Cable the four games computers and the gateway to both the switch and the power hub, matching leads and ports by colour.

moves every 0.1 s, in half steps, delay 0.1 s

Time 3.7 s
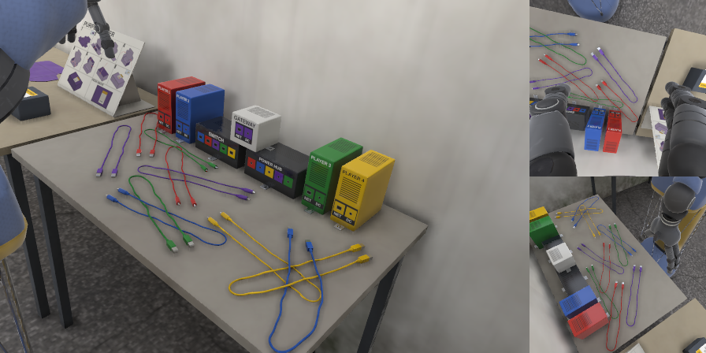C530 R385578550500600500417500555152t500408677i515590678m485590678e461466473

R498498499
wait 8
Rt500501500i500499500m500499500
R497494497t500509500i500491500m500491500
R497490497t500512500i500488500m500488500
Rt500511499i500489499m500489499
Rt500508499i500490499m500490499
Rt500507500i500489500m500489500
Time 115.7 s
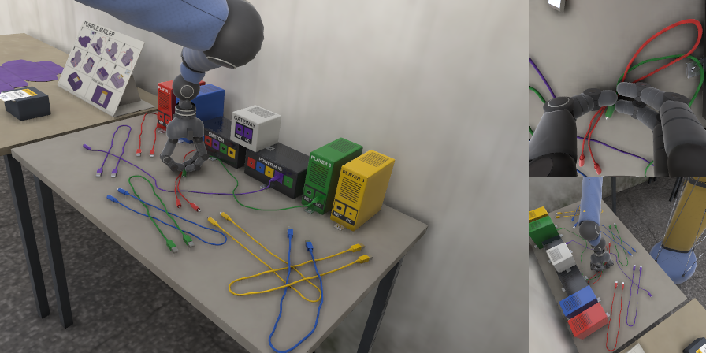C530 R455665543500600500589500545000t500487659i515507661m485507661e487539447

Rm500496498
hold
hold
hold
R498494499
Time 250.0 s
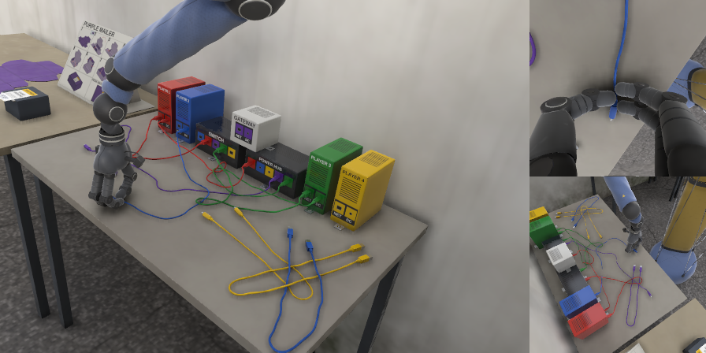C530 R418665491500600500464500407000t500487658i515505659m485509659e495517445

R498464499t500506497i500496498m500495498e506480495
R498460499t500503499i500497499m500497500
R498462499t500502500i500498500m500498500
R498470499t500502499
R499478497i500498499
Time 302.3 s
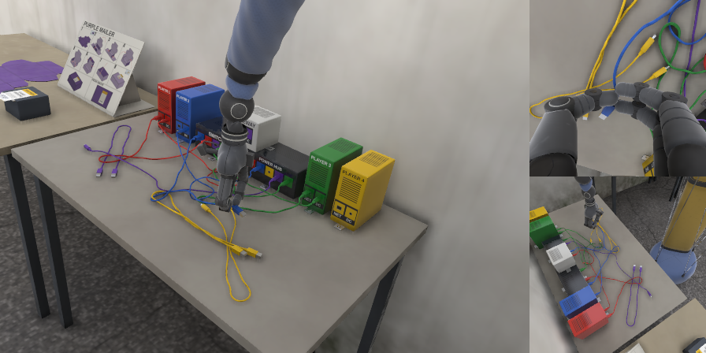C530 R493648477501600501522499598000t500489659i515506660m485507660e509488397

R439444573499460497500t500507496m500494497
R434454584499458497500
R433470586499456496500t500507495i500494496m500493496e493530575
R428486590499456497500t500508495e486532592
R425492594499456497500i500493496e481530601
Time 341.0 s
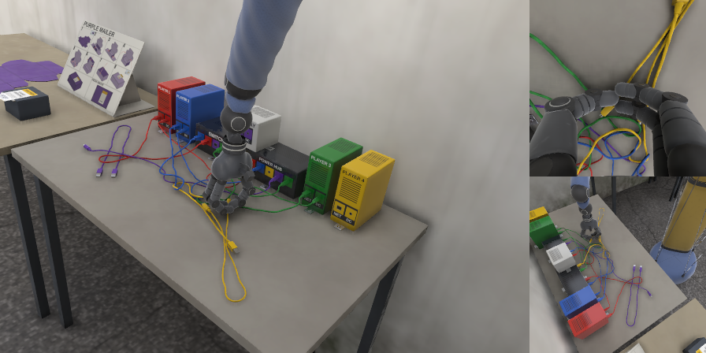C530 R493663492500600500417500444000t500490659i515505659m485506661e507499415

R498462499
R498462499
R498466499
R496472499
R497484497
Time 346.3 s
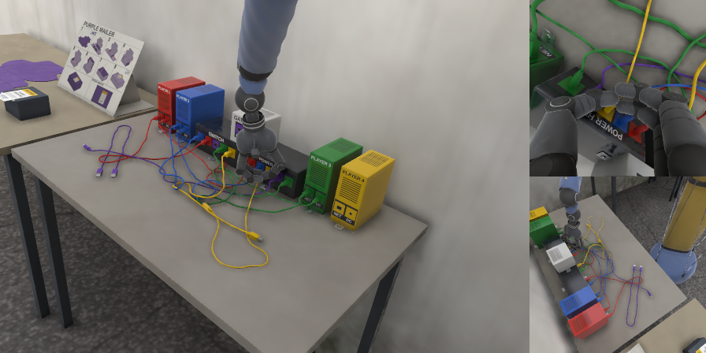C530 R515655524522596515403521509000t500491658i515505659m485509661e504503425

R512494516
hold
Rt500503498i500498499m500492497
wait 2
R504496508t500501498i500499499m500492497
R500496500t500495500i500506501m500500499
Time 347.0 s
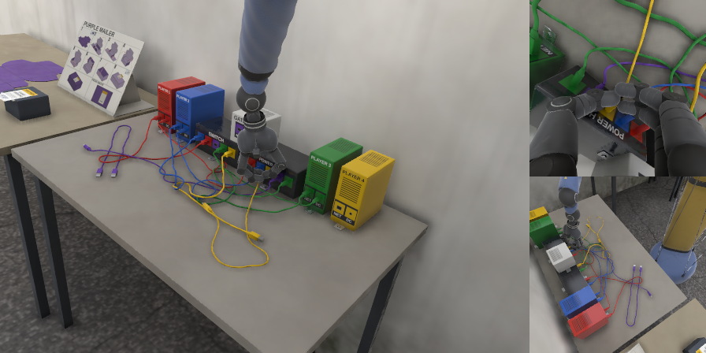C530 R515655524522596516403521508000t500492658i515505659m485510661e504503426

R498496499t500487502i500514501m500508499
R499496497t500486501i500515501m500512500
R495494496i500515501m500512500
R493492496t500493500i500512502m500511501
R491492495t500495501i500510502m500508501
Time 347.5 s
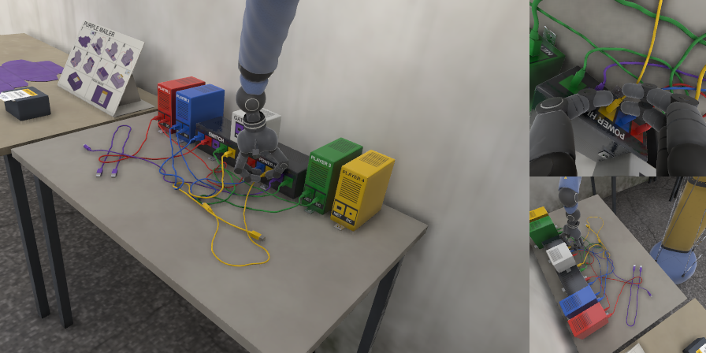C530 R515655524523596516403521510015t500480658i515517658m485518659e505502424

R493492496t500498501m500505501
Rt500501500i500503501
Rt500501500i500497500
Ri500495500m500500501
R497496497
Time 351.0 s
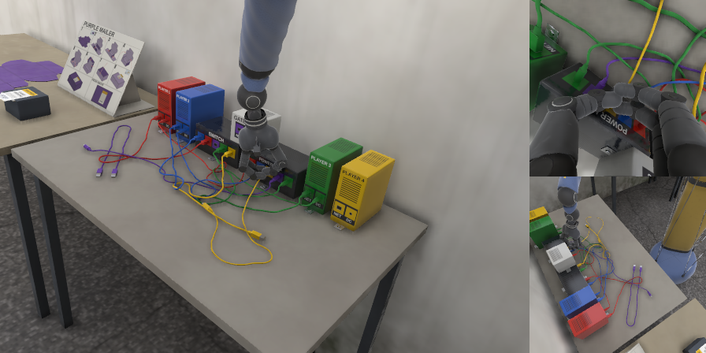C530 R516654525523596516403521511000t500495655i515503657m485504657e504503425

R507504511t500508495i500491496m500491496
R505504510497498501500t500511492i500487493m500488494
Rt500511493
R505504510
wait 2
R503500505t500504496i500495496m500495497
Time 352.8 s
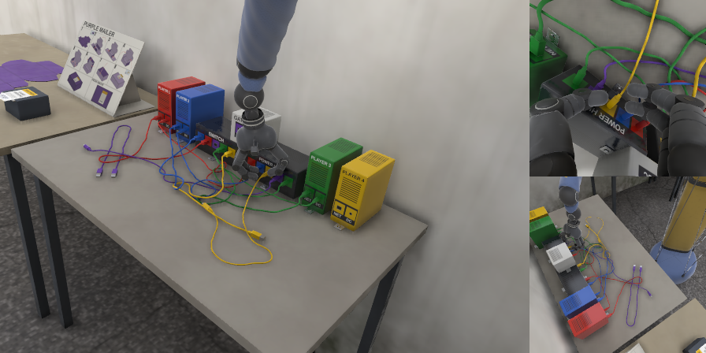C530 R515653524524596516403522511026t500474658i515522660m485522660e505502424

R502484501
R496472492497498503500t500495502
R488462484496498507500t500497502
R478454470495502511500t500500501
R470454455493510515500t500506499
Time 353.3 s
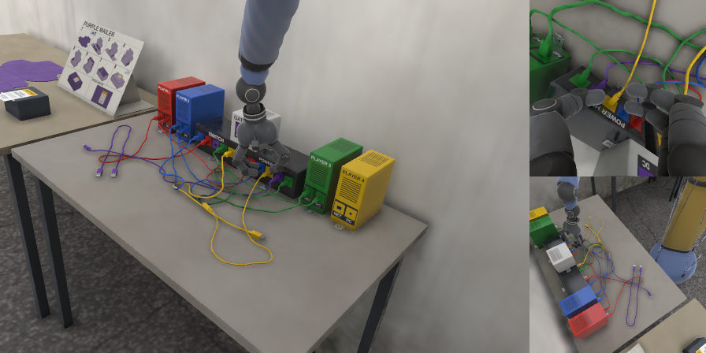C530 R514648522521597515402519511030t500470661i515522660m485522660e506500421

R474462442495526517500t500507498
R482472436497540518500
R492484432500554515500
R498492432502562513500
R503496432503566511500
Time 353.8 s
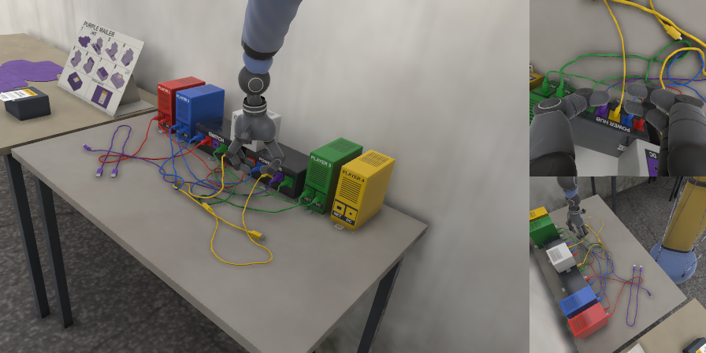C530 R509641507511599508409507542023t500477659i515522660m485522660e508494411

R505496430501568511500
R503498432501568511500
R503498432501568511500
R503502432501568509500
R503506432500568508500
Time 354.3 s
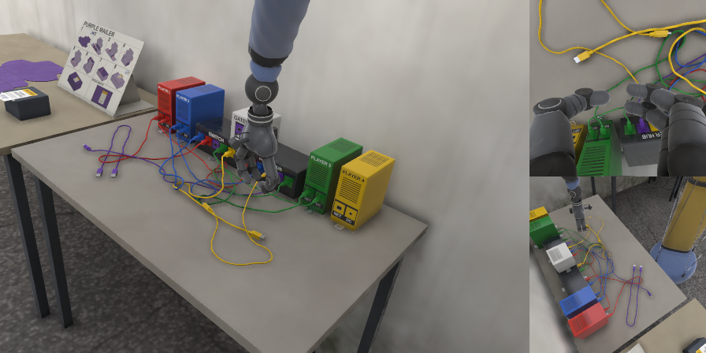C530 R510642489506600505449498586023t500477659i515522660m485522660e509488400

R503510432500568508500
R504512434498566508500
R502510440498560508500
R501508450498552506500
R500504460499538504500e502508480
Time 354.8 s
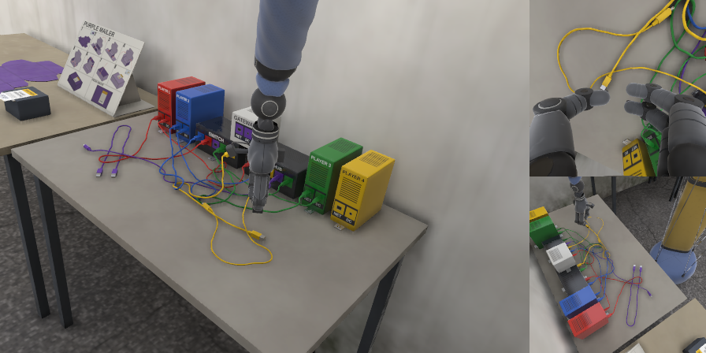C530 R511645473501600502505498600022t500477659i515522660m485522660e509484392

R499502477499524502500
R500498487
R500496492498504499500
hold
R498498499500500500500
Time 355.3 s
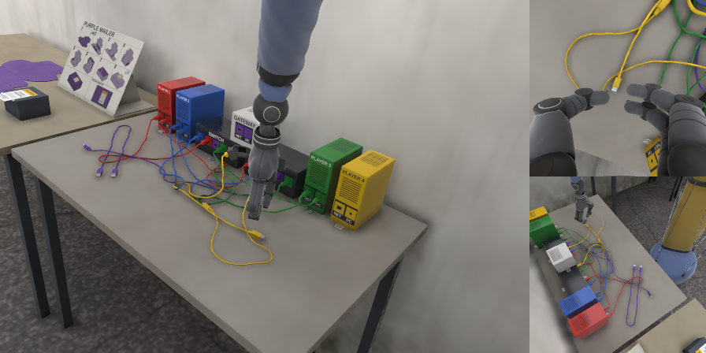C530 R512646469500600501521499598022t500477659i515522660m485522660e509484388

hold
hold
hold
R494504500
R489514503
R479532506500498500500
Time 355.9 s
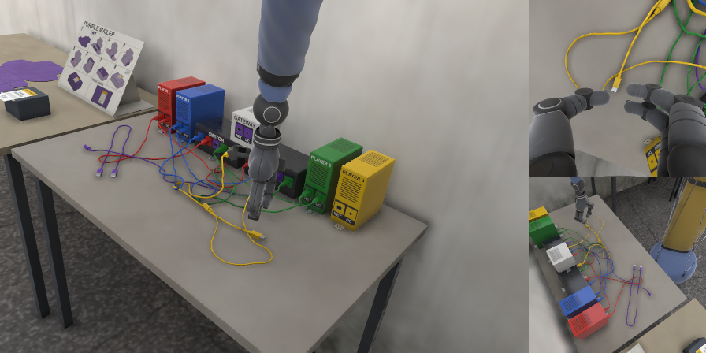C530 R511647469500600501521499598022t500477659i515522660m485522660e509484388

R474544509498496499500
R473552506498496499500
R475552505500496500500
R485546502
R492536500
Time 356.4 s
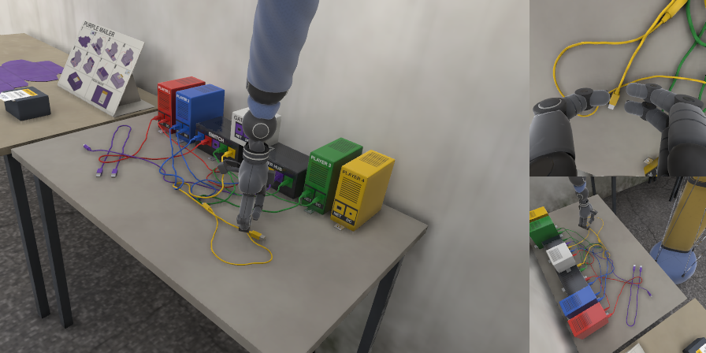C530 R506659471500600500518500598022t500477659i515522660m485522660e509490398

R497522497
R496512499
hold
hold
R499496497
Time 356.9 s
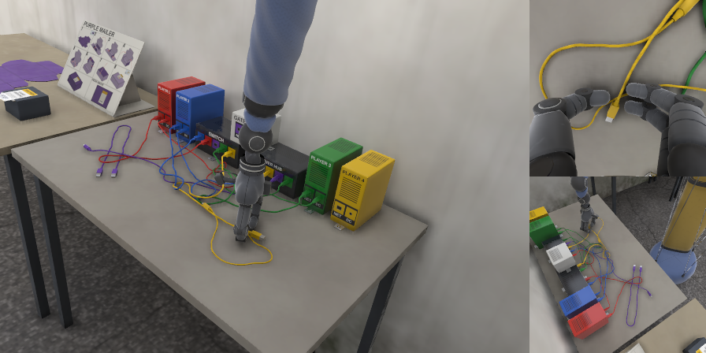C530 R505665471500600500517500598022t500477659i515522660m485522660e509493402

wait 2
R501496496t500504500i500495500m500495500
R503496497
Rt500504500i500495500m500495500
Rt500504500i500495500m500495500
Ri500495500m500495500
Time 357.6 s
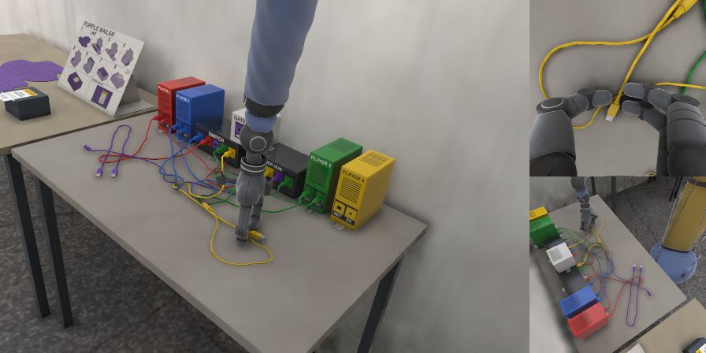C530 R506665471500600501517500598014t500480659i515517660m485517660e509492402

Rt500504500i500495500m500495500
Rt500504500i500494500m500495500
Rt500504500i500494500m500495500
Rt500505500i500494500m500495500
Rt500500499i500494499m500500499
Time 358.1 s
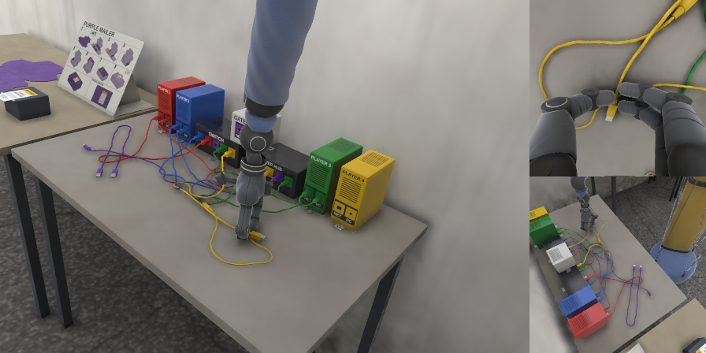C530 R506665471500600501517500598002t500485659i515510661m485510660e509492402

Ri500494499
Rt500507495i500495496m500495497
Rt500513492i500492494m500490495
Rt500517490i500490493m500487494
R499494497
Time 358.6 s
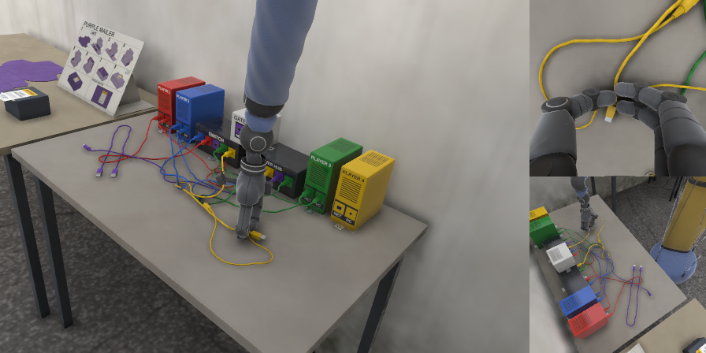C530 R506665471500600501517500598000t500487659i515505659m485508659e509492402

R499490497m500489494
R499484497t500514491i500489494m500488493
R499480497t500512493i500491495m500490495
R499472497t500509494i500493496m500492495
R496466499t500507495i500494497m500493496
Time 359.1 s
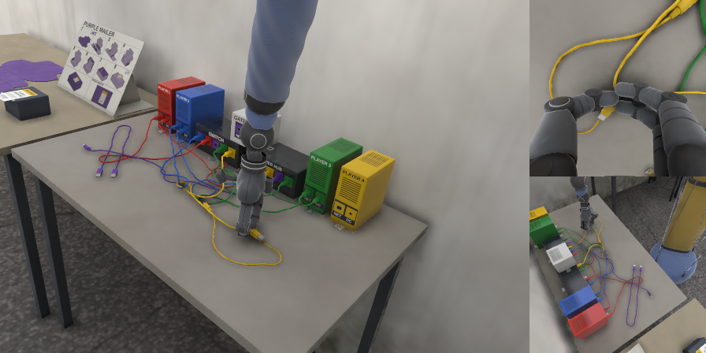C530 R506663471500600501518499598000t500490658i515505659m485506660e509491400

R498460499t500505497i500496498m500495497
R498460499t500503498i500498499m500497498
R498466499
R498474499
R499484497i500497499
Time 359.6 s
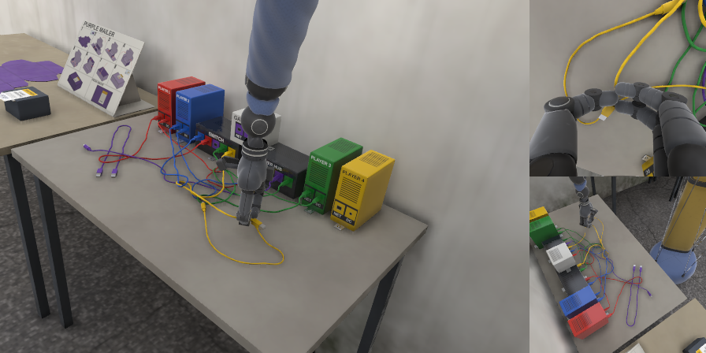C530 R506654471500600501517499598000t500489659i515505660m485507660e509488395

R499492497
hold
hold
R499496497
R505492497500492500500
R512484495500482500500
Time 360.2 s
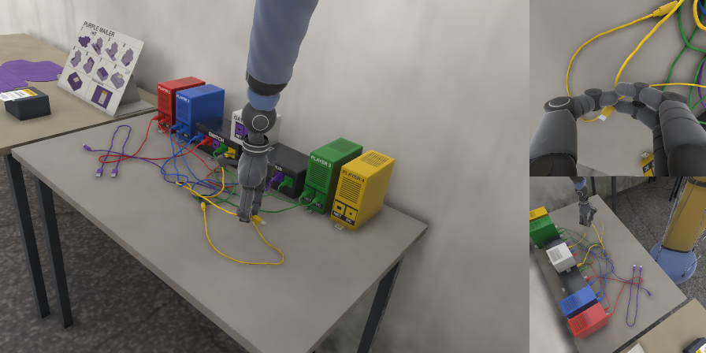C530 R506652471500600501517500598000t500489659i515506660m485507660e509487394

R525474493501466498500
R538464493501452498500
R550454493499440497500
R559450491499432496500
R561456492501426496500e501494477
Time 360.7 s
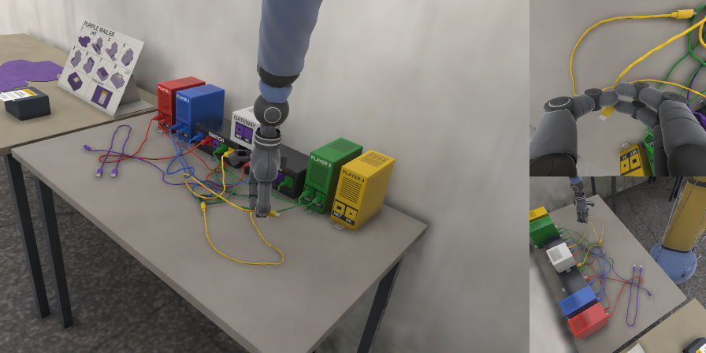C530 R514646470501600500484500599000t500489659i515506660m485507660e509483390

R563468493499426497500e500500485
R565484493499422497500e500504500
R568504490499422496500e500506513
R564522491499424496500e500512525
R564534491497428495500e502518534
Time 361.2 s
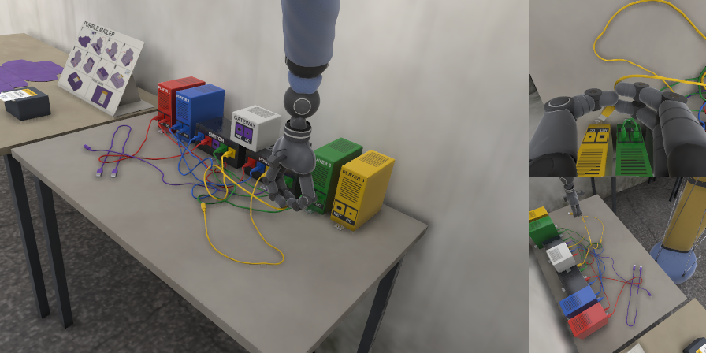C530 R531640468503600501426501568000t500489659i515506661m485507660e509482386

R561540494497436495500
R557538499499446496500
R542534505499460497500
R532528510501476498500
R517520512501490498500
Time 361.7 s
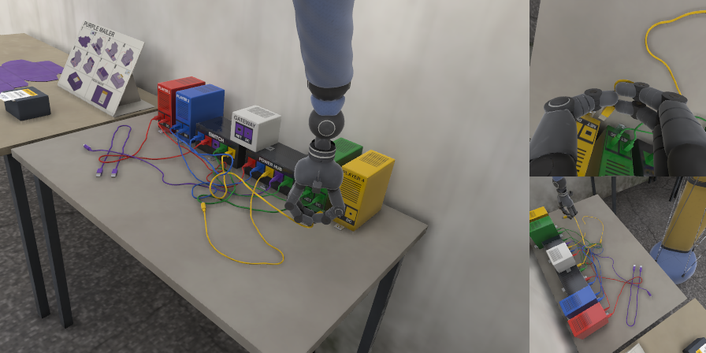C530 R546651468505600501402504521000t500489659i515506661m485506660e509486394

R510510507
hold
hold
hold
hold
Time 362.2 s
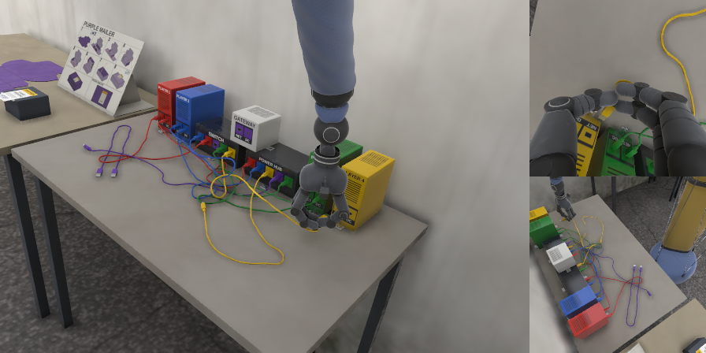C530 R549654470505600502402505517000t500489659i515506661m485507660e509489398

hold
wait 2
R505496506
R514498517503498499500
R524500531
R530500537504500499500
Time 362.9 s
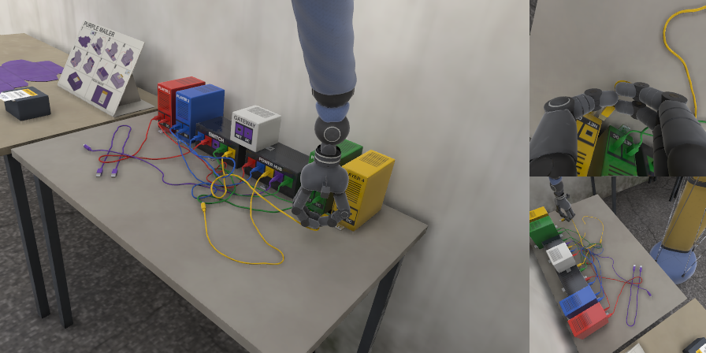C530 R551654472505600502402505517000t500489659i515506661m485507660e509490399

R528498536
R525498527503500499500
R515498519503500499500
R509498511
R506498508502500501500
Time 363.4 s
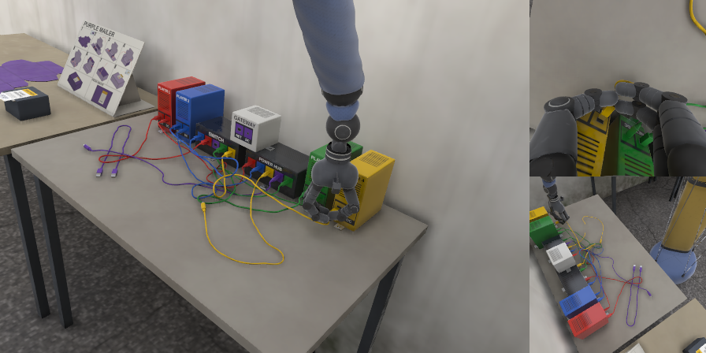C530 R558655480505600504402505517000t500489659i515506661m485507660e508494406

R505498506504500499500
R505498506505500497500
R505496504508500494500
R503496503508500494500
R502496501506500494500
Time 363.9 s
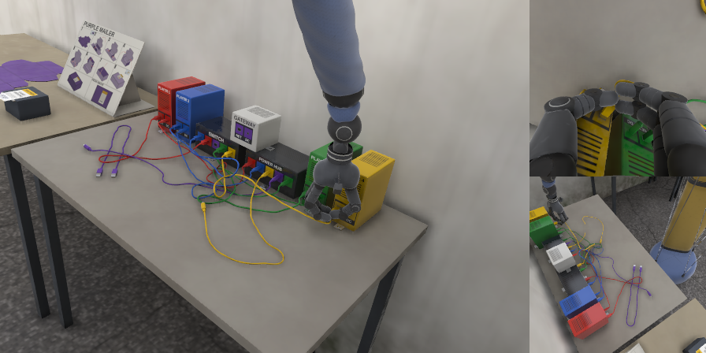C530 R559656482507599508402505517000t500489659i515506661m485507660e508494406

hold
R501496503503500499500
R501496503
hold
Rt500505497i500495497m500495497
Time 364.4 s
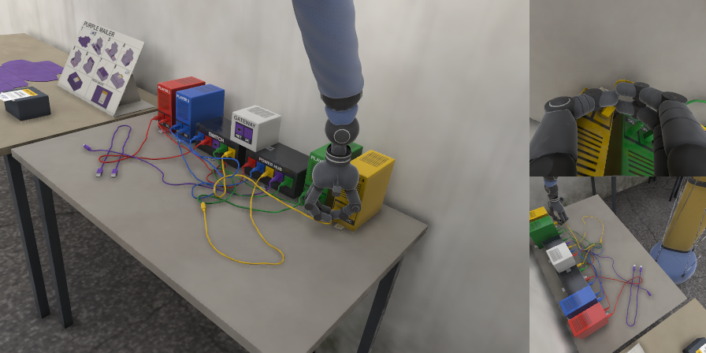C530 R559656482509599511402507517000t500490659i515506661m485507660e509493404

R501496503506500495500
R503496505509500492500m500494497
R505494506514500490500t500505497i500494497
R507494511516500488500t500506497m500493497
R510494514511500491500t500506496
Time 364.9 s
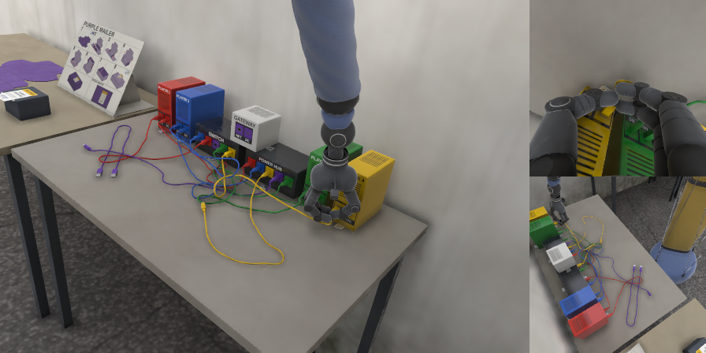C530 R560656482515597517402512517000t500490659i515506660m485508661e509492401

R514494517
R517494520t500506496i500493496m500491495
R518496522503502499500
R514496521t500507496i500492496m500489495
R514496521
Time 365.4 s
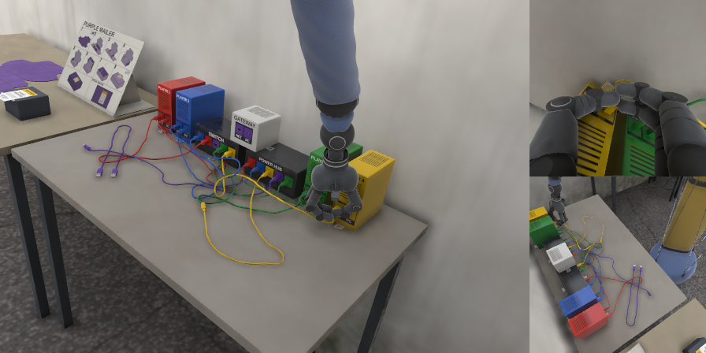C530 R562656484517597520403514518000t500492658i515506660m485511661e509491401

Rt500507495i500491495m500487494
hold
hold
R505496510t500506495i500492495m500488494
R499496502t500497498i500501498m500497496
R498498499t500488502i500512500m500507498
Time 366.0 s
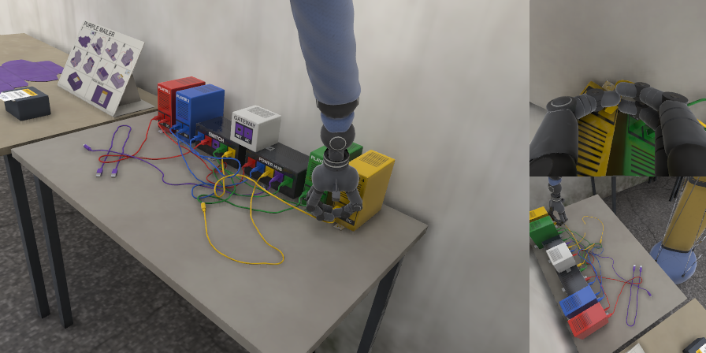C530 R562655484517596521403514517000t500492658i515506660m485512662e509491401

R498496499t500486501i500515500m500511499
R496494499t500485502i500515501m500512500
R493492496i500511501m500506501
R494494494t500497500i500508501m500502500
R494496494t500501500i500507501
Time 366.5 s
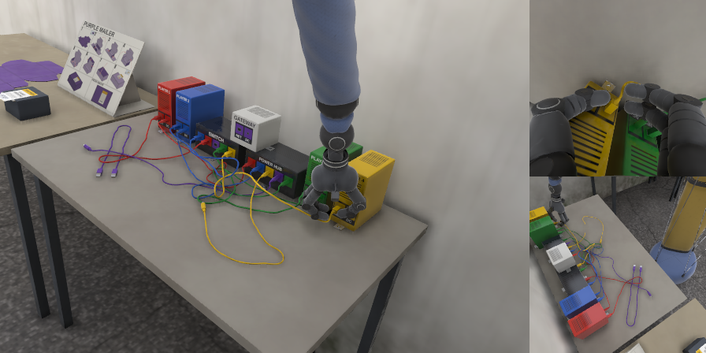C530 R562656484518596520403514518023t500476659i515520659m485522660e509490400

Ri500506502
hold
Ri500505503
R495498494
Ri500505503
Ri500505504
R494498494
R494494494
